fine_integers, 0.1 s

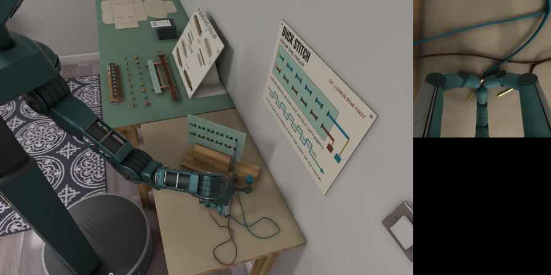R 245 -529 -3, 1 0 -100, -100 -8 -1, 7, tips 0 -11 136, 10 6 136, -10 6 136. Base. Camera -194 -753 889, 56 37 -74, 59 -81 4
24496,-52918,-266,-23035,21331,-79,684,0,-1144,13595,1008,582,13585,-1046,604,13587,0,0,0

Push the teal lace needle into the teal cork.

24502,-52884,-482,-23023,21324,-57,5,0,-1005,13649,610,383,13642,-646,404,13641,4,0,1
